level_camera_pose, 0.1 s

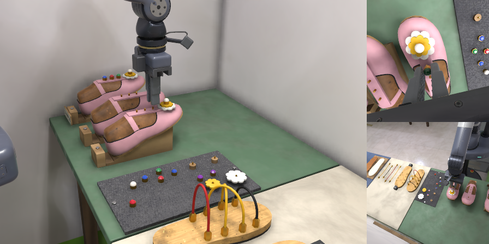R -65 362 865, 1 100 0, 48 -1 -88, 13. Camera 508, 1 44 90, 100 -2 0
R484590466501600500548499412013

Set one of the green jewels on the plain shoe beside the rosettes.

R483591467501600500548500412000
